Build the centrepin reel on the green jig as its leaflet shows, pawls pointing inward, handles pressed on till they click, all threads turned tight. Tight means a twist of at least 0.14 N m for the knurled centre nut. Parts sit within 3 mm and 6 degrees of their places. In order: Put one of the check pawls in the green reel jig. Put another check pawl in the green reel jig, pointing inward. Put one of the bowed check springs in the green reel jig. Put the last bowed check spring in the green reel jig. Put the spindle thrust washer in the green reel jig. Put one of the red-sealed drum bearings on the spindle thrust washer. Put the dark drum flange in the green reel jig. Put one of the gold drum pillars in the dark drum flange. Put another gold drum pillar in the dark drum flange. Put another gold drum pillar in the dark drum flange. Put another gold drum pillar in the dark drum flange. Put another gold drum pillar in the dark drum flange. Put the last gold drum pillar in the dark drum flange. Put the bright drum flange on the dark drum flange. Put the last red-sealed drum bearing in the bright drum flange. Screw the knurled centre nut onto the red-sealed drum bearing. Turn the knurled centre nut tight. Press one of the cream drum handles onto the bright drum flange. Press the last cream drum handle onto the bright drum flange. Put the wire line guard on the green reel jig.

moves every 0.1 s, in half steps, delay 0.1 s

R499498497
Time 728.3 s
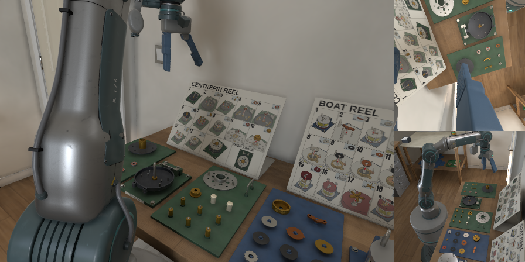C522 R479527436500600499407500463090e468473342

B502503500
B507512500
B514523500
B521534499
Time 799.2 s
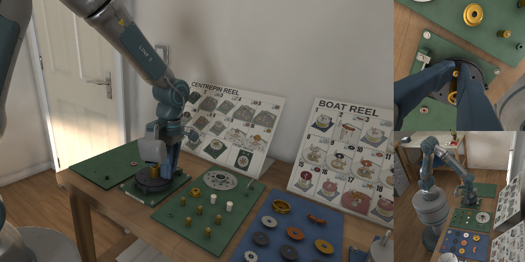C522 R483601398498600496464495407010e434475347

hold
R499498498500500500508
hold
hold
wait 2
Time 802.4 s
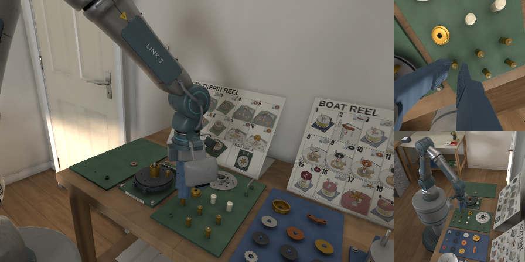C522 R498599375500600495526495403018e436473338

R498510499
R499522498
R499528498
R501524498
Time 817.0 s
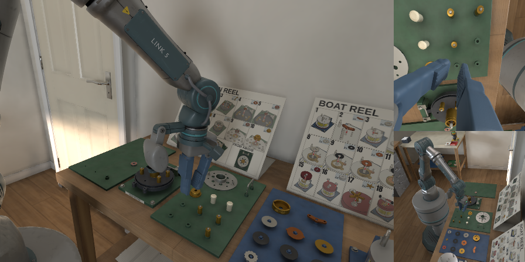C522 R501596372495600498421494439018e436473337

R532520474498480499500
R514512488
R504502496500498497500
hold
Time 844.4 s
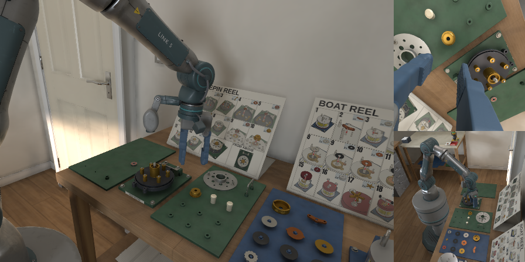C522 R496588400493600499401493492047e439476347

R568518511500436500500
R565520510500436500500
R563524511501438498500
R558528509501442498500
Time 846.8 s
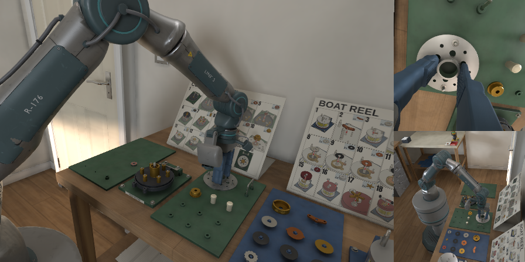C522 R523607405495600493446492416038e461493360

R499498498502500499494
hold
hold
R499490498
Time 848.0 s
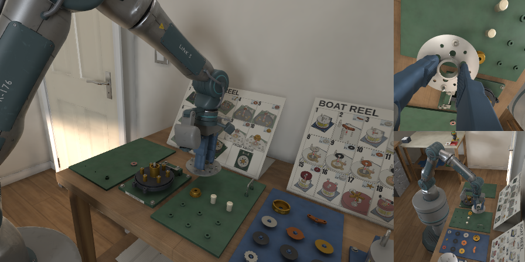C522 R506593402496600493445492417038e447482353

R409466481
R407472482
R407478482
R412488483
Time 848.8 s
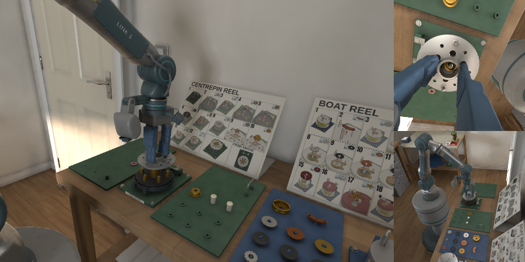C522 R472587396496600493445492417038e424471339

hold
hold
hold
R501500497
R501504497
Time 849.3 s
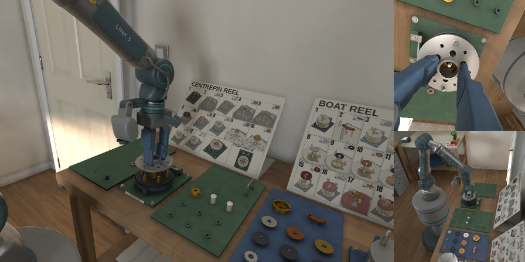C522 R471589396495600494444492417038e424471339

R498508497
R498508497
R499506498
R499506498
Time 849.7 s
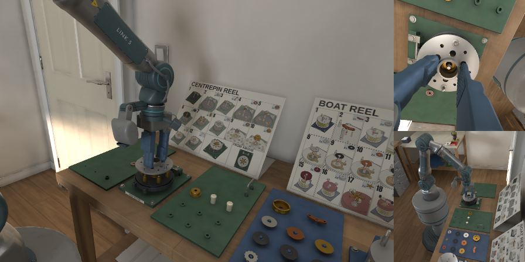C522 R471591396495600493444492417038e424471340

R499504498
R499504498
hold
R499502496
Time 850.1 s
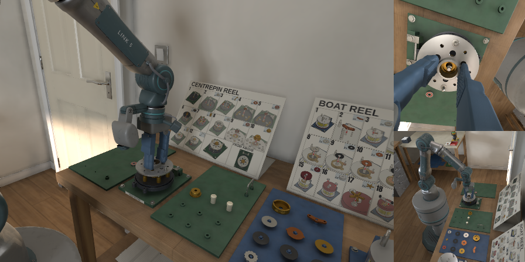C522 R471592396495600494444492417038e425471341

R499504496
R499506498
R499508498
R499496498500500500500
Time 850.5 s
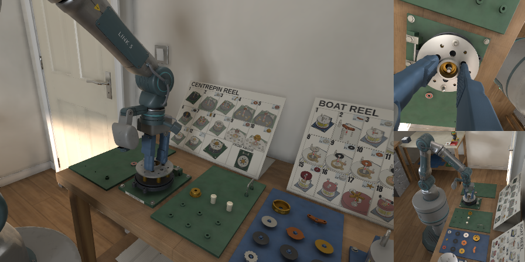C522 R471593396495600494444492417038e425471341

R498496497
hold
hold
hold
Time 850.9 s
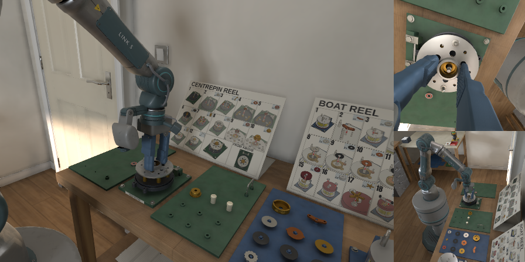C522 R471593396495600494444492417038e425472341

R499496498
hold
R499496498497500499500
R498496497493498497500
R499500498495498496500
R499502498
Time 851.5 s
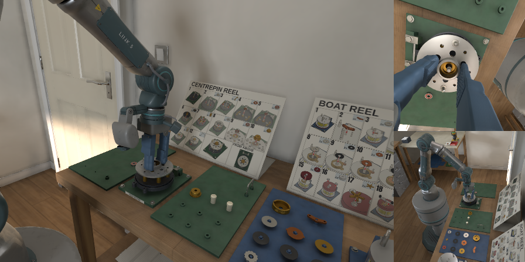C522 R471593396496600491445490417038e425472342

R499502496
R499502496
R499504498
R499504498
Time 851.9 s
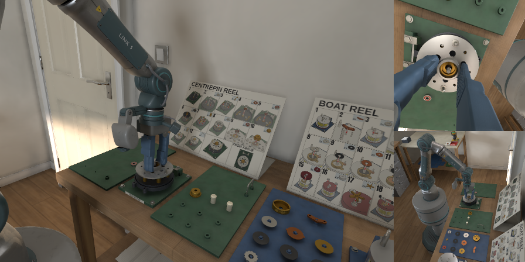C522 R471594396497600491445490417038e426472343

hold
hold
R498498497
R498498497500498500500
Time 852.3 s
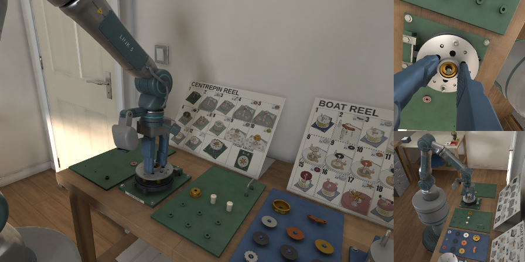C522 R471595396497599491445490417038e426472343

hold
R500498496500498500510
R498498497500500500507
R499498498500500500500
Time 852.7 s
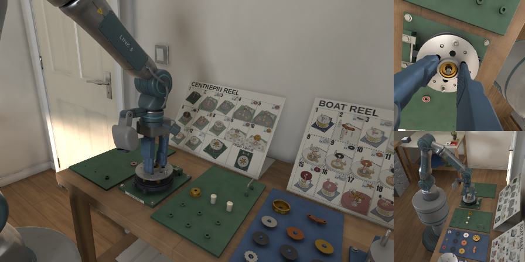C522 R471595396497599490445490417038e426472343

R499498498
hold
R497498495
R496498493
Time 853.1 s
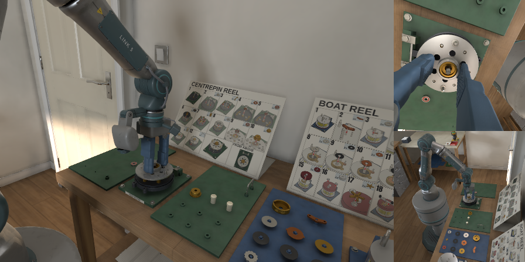C522 R471595396497599490446490417045e426472343

hold
hold
hold
R501484497
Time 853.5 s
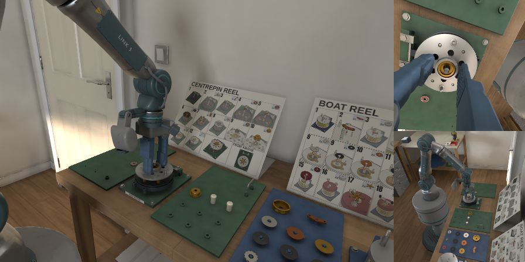C522 R470595395497599490446490417045e426472343

R499472498499500498481
R493470504496500490500
R487476513490498480500
R480482525480496468500
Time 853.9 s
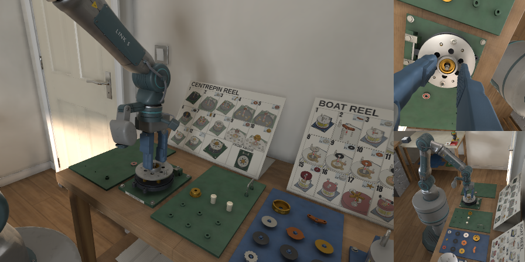C522 R470591396500599489445491417031e424471341

R474488533473496458500
R470496539471496452500
R471502541469496449500
R471506541469496448500
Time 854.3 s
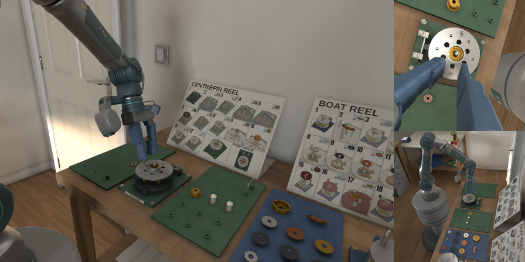C522 R465589403529592472445491417026e419473350

R470508540470496448500
R470512540469496449500
R469516540469496448500
R472522537471496450500
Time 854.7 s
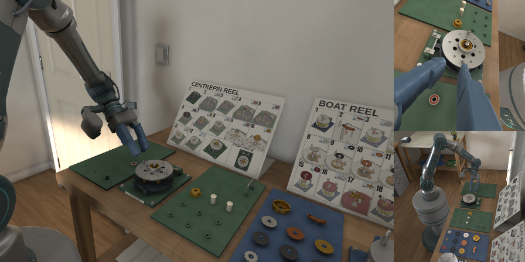C522 R459591412561564454445493417026e413483374

R474528533473496455500
R482530522480498468500
R489528511488500481500
R496516501495500491500
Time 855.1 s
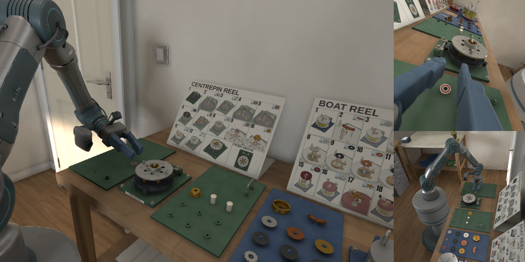C522 R453597420579532447446495416026e405501396

hold
hold
hold
R499506498
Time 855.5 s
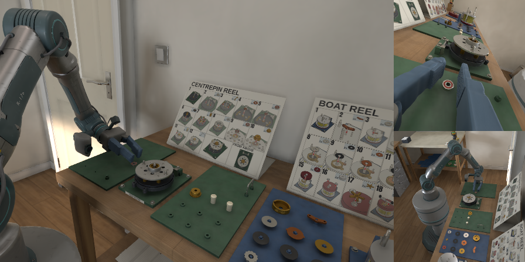C522 R453599421580527446445495416026e404505399

R499516498
R499518498
R499516498
R499512498
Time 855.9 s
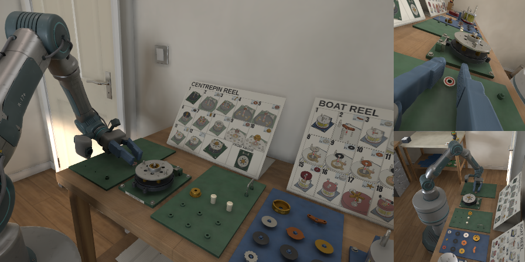C522 R453602421580527446445495416026e404507401

R499508498
R499504498
hold
hold
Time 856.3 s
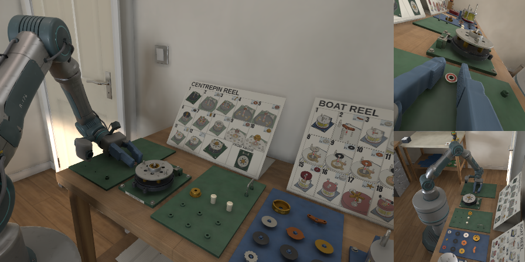C522 R453604421580527446445495416026e404508402

R499500498500500500493
hold
hold
R499500498499500503496
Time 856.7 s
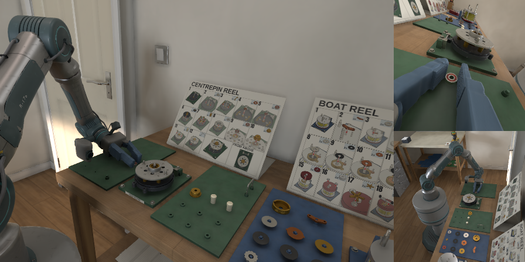C522 R453605421580527446445496416021e404508402

hold
R499500496500500500500
hold
hold
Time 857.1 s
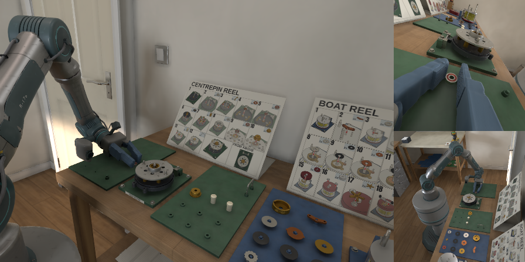C522 R453605421580527446445496416021e404508402

R499492496
R499482496
R503462491
R512446482
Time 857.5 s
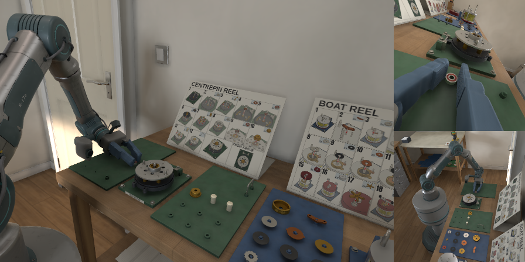C522 R453602421580527446445495416021e404507401

R528436465
R544434450
R554442436
R559454431
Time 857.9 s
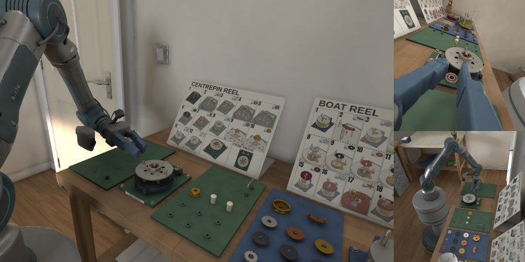C522 R459591414580528446446495416021e408497392

R558466430
R554478436
R540492451
R526504469
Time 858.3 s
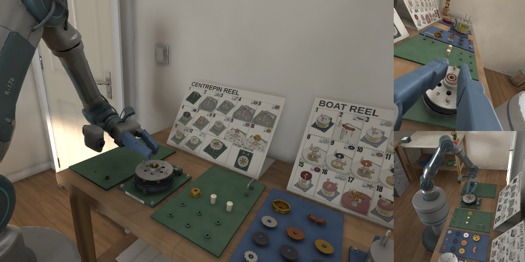C522 R473583399580528446445495416021e414488381

R512506484
hold
hold
hold
R499500498
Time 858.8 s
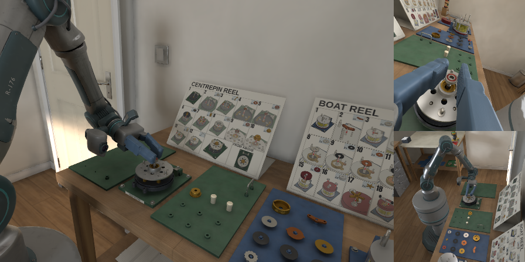C522 R475585396580527446445495416021e416487379

R499504498
R498506499
R498504499
R499504498
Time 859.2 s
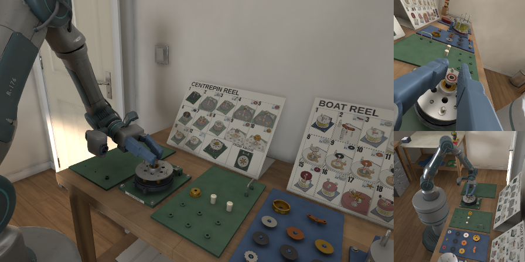C522 R475586396580527446445495416021e417488380

R499504498
R499502498
R499502496
R499504496
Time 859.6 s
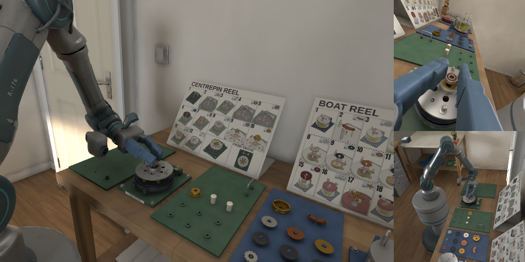C522 R475587396580527446445495416021e417488381

R499506498
R499504498
hold
hold
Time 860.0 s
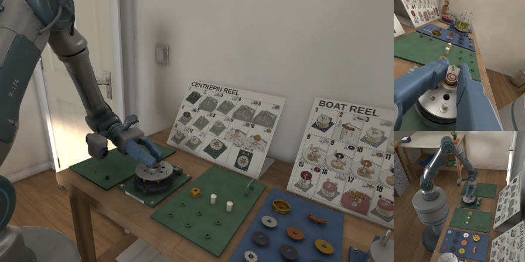C522 R475588396580527446445495416021e417489382

R499498498500500500510
R499498498500500500504
hold
R497498497
hold
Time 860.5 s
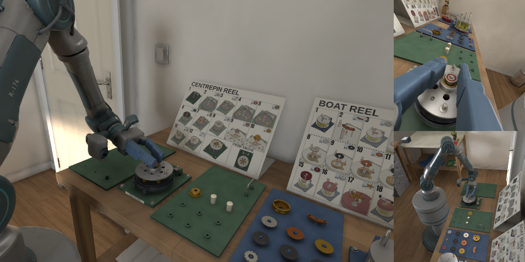C522 R475589396580527446445495416025e417489382

hold
hold
R499494496
R501490496
R507486494504494507500
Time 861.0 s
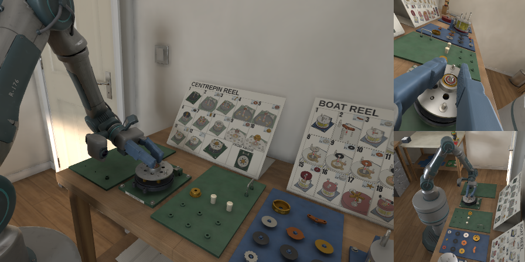C522 R475589396580527446445495416025e417489382

R515484494509490516510
R525486487514484529500
R535494485519478540500
R541500484518472547500
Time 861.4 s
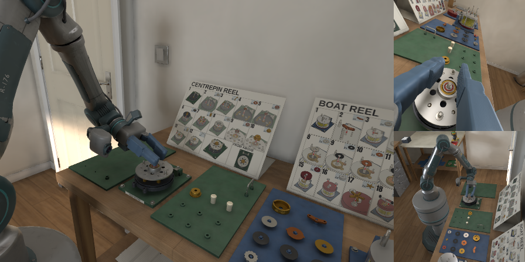C522 R479586395579540454452493412035e417482371

R541506484516472549500
R541510484513472552500
R542512484511472553500
R542514484508474551500
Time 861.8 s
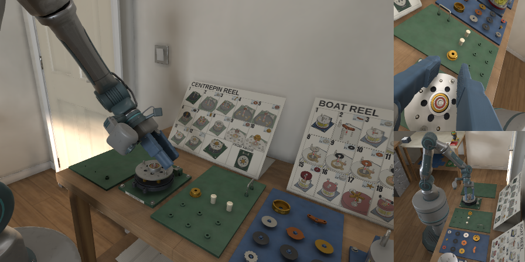C522 R488588391565572475474490404035e420472348

R543516486503474552500
R543520485499474552500
R544522485499474550500
R541528483496474548500
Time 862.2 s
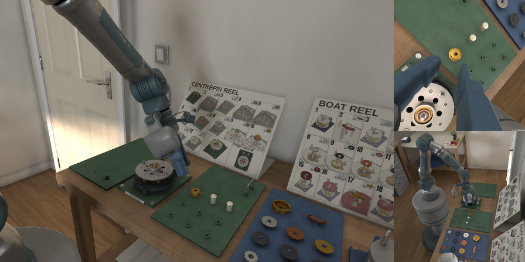C522 R498592388535593487497487401035e426472342

R535532485494476546500
R526534489494482533500
R515530493495490519500
R503518495498496508500
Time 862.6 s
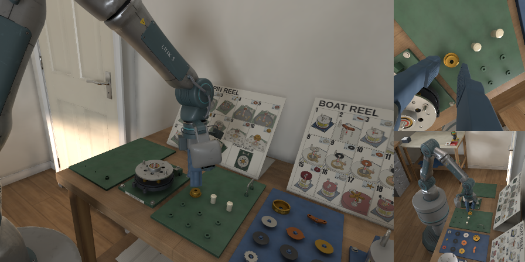C522 R506599386506599487518486403035e442478347

R498504498500498502500
hold
hold
R498508498
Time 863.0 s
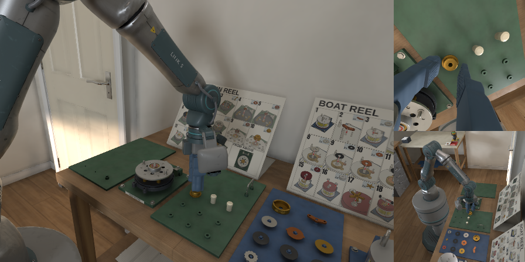C522 R506602386502599486520486403035e445479349

R498518498
R498522498
R500520498
R498514500
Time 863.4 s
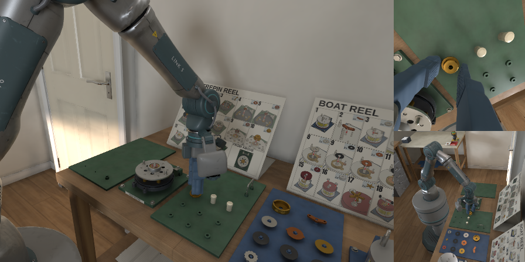C522 R506604386502599486520486403035e447480350

R498508500
hold
hold
R500498498500500500490
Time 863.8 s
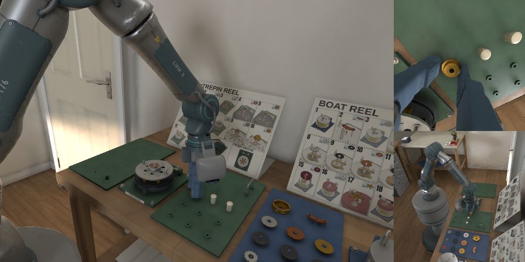C522 R506608386502599486520486403035e448481351

hold
hold
hold
hold
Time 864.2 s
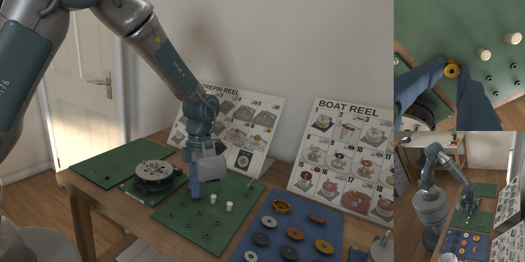C522 R507608386502599486520486403027e448481351

hold
R498492498500500500497
R498484500
R494466501500498500500
R487448501500492500500
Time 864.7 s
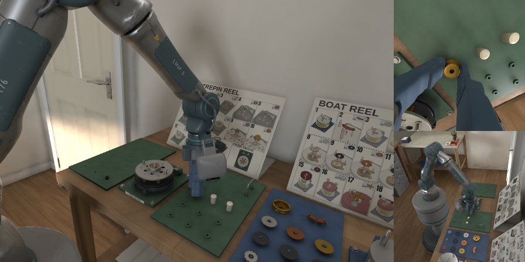C522 R506606386502599485520485403026e447481351

R465436510500480500500
R441436520500468500500
R423442527500456500500
R416452530502450501500
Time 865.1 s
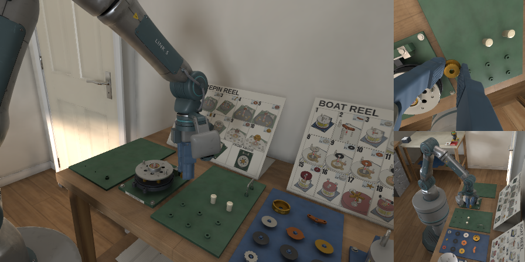C522 R499595389504599486534485407026e438476346

R416466530502452501500
R419478528499456502500
R439492522499466502500
R461504514501476501500
